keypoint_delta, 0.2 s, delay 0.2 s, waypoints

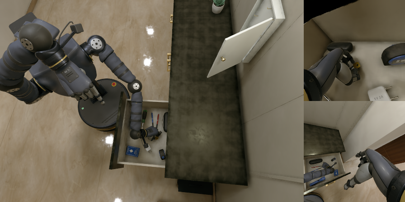R -252 524 233, 0 100 0, 65 0 -76, 72, tips 15 -12 123, 15 106 124, 6 43 74, -10 40 66, -22 39 60. L -73 1271 168, 16 96 -23, -84 1 -54, 10, tips 18 -29 107, 18 -62 108, 6 -45 63, -10 -42 56, -22 -41 51. Camera 1285, -8 94 34, 100 8 0

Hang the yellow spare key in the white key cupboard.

R500500501502499496496499503t500500500i500500500m500500500r500501501l500500500 L501421499508501507492501496t498497498i501505497m500500500r500500501l501500501
